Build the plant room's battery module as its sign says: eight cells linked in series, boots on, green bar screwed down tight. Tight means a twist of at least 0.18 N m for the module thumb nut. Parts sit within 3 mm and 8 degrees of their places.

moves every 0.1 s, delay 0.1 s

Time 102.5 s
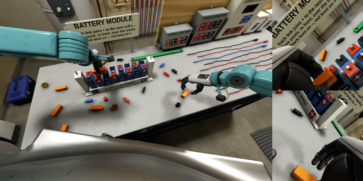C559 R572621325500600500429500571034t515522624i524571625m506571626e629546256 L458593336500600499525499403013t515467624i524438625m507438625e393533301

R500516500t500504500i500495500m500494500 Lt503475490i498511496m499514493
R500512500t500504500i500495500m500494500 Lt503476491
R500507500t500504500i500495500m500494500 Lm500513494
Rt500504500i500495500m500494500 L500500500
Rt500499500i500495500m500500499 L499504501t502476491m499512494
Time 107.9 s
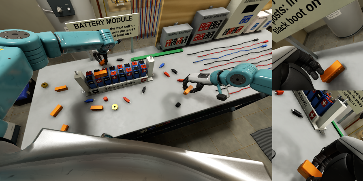C559 R571620325500600500429500570014t515530624i523560625m505560625e629545256 L448621379500600500583500445034t515477624i524428626m506429625e421549315

L497503508
L495506517t500497500i500504500m500503500
L494511520t500495500i500506500m500505500
L495515518t500495500i500506500m500505500
L497515511501501500500t500495500i500506500m500505500
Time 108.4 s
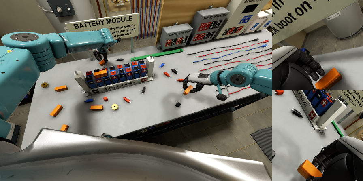C559 R571620325500600500429500570014t515530624i523560625m505560625e629545256 L446624386500600499583500445027t515474624i524433626m506432626e426551315

L499513504t500496500i500506500m500505500
L499508500t500496500i500506500m500505500
Lt500496500i500502500m500506500
Lt500501500m500503500
Lt500491498i499506498m500504498
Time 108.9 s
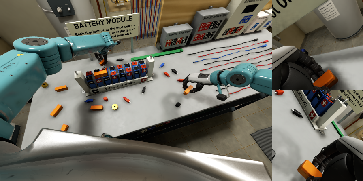C559 R571620325500600500429500570014t515530624i523560625m505560625e629545256 L445628388500600500583500444017t516471625i524438626m506438626e430554315

Lt501482494i498511496m499507496
L500500500t502474490i498514495m499510494
Rt500523492m500486494 L500496500
L500490500t503476491m500511495
L500483501i497514495
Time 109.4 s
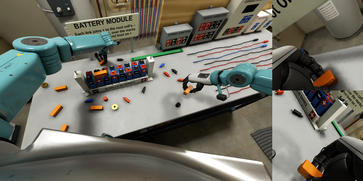C559 R571620325500600500429500570014t515530624i523560625m505560625e629545256 L445628388500600500583500444015t515469624i524440625m506439625e429554315

L500480500
L500482500
L500486500
L500492500
hold
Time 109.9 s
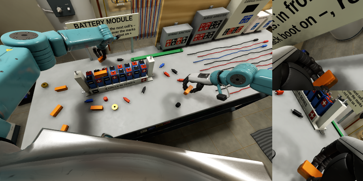C559 R571620325500600500429500570014t514530624i523560625m506560625e629545256 L446620388500600500583500444015t515469624i524440626m507439625e426550316

hold
hold
R500489499500505500500 L506495497500503500500e498494501
R501478498500510500500t502524492i499491497m499486493 L514491492500508500500e493490501
R501468497500515500500 L525484487500513499500
R501463497500518500500 L534479482500518499500
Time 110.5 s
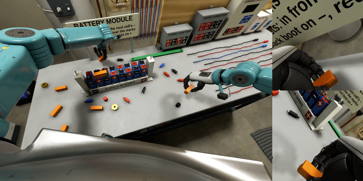C559 R572615325500600500434500575014t514530624i523560625m506560625e630543254 L448618386500600500580500440015t515469624i524440626m507439625e425548316

R501459497500519500500 L541474480501522499500
R501460497500519500500 L544473477500524498500
R501467497499516500500 L546472476500524498500e497483501
R500475498499512500500 L546472476500524498500e499482501
R500486499500506500500 L547472476499525498500e503484502
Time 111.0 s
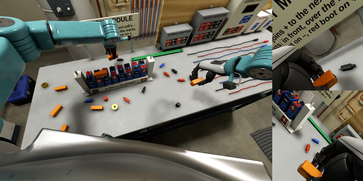C559 R572596324500600500461500592014t515530624i523560625m505559625e633538250 L470605376503600501550499414015t515469624i524440626m507439625e420541315

R500495499500502500500 L547472476499525498500e505486502
L547471477499525498500e507487502
L546472477499524498500e511487503
L542474479499522498500e510488502
L537477481499520498500e511490502
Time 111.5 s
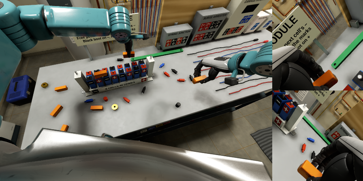C559 R572593323500600499467501594014t515530624i523560625m505559625e633537250 L494591363505600498507498400015t515469624i524440626m507439625e424533317

L526483486499514499500e510493502
L517490491500509499500e506495501
L508495497500505499500
L503497499
hold
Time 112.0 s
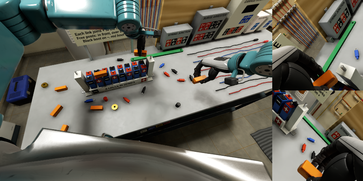C559 R572593323500600499466501594014t515530624i523560625m505559625e632537250 L507583356507600496483497401015t515469624i524440626m507439625e428530317

Lt504476491
hold
hold
hold
R500499499
